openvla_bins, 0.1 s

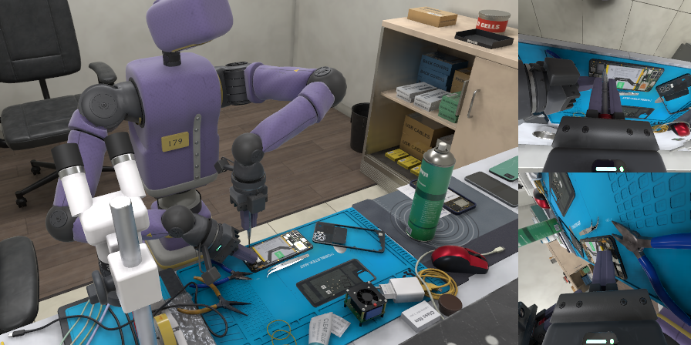R -18 179 928, 79 47 40, -60 71 36, 0. L -22 107 937, -1 85 53, 86 -27 44, 8. Camera 666, 1 -85 -53

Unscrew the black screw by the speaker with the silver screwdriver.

128 128 128 128 128 128 0 128 128 128 128 91 105 0
